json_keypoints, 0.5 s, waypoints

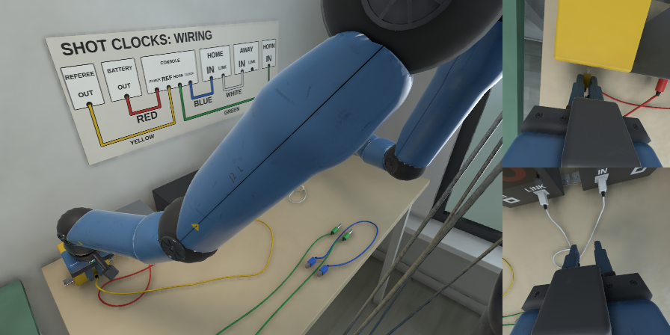R 546 -379 112, 38 0 -93, 0 -100 0, 31. L 655 388 50, 37 0 -93, -1 -100 0, 13. Base. Camera -5 448 640, 62 -61 -49, -71 -71 -3
{"right": {"points": [500.9, -379.5, 222.9, 546.0, -353.6, 111.8, 546.0, -404.5, 111.6]}, "left": {"points": [610.2, 388.1, 161.1, 654.7, 371.4, 49.7, 654.9, 404.1, 49.7]}, "base": [0.0, 0.0, 0.000]}

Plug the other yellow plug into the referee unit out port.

{"right": {"points": [501.4, -378.4, 222.7, 546.0, -353.3, 111.2, 546.0, -404.2, 111.4]}, "left": {"points": [634.3, 386.0, 165.1, 678.9, 376.1, 53.7, 678.8, 396.5, 53.7]}, "base": [-0.2, 0.0, 0.001]}
